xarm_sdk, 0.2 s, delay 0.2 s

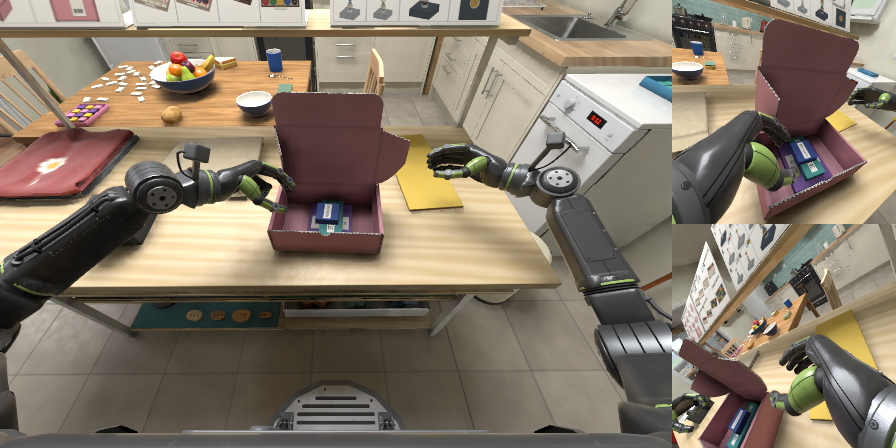R 574 -230 943, -1 98 -21, 100 1 3, 42, tips 15 18 124, 21 76 125, 4 75 125, -12 75 122, -27 78 109. L 483 107 929, -5 -75 -66, -99 13 -7, 42, tips 15 -18 124, 24 -75 126, 6 -75 125, -10 -40 66, -21 -39 60. Base. Head 0 50. Camera 99 0 1301, 64 0 -77, 0 -100 0
right.set_servo_cartesian([574.2, -229.7, 943.0, 173.0, -77.7, 97.5])
right.set_gripper_position(371)
right.move_thumb(15.0, 18.5, 123.9)
right.move_index(20.6, 75.5, 125.4)
right.move_middle(3.7, 75.1, 125.0)
right.move_ring(-12.3, 75.4, 121.7)
right.move_little(-27.3, 77.8, 109.4)
left.set_servo_cartesian([483.0, 107.1, 929.2, -174.2, -48.7, -101.6])
left.set_gripper_position(368)
left.move_thumb(15.1, -18.3, 124.3)
left.move_index(23.8, -75.1, 125.8)
left.move_middle(6.1, -74.7, 125.2)
left.move_ring(-9.7, -40.0, 65.8)
left.move_little(-21.3, -39.3, 59.7)
base.move(0.0, 0.0, 0.0)
head.move(0.0, 50.0)

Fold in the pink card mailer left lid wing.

right.set_servo_cartesian([642.8, -206.3, 943.4, 176.9, -80.1, 92.4])
right.set_gripper_position(373)
right.move_thumb(14.9, 18.5, 123.9)
right.move_middle(3.8, 74.4, 124.8)
right.move_ring(-12.3, 75.7, 121.9)
right.move_little(-26.9, 77.7, 108.8)
left.set_servo_cartesian([453.8, 40.2, 922.5, -175.6, -23.2, -104.5])
left.set_gripper_position(367)
left.move_thumb(15.2, -18.4, 124.2)
left.move_index(23.8, -75.3, 125.8)
left.move_middle(6.1, -74.8, 125.2)
left.move_ring(-9.7, -40.1, 65.9)
left.move_little(-21.1, -39.3, 59.8)
base.move(0.0, 0.2, 0.0)
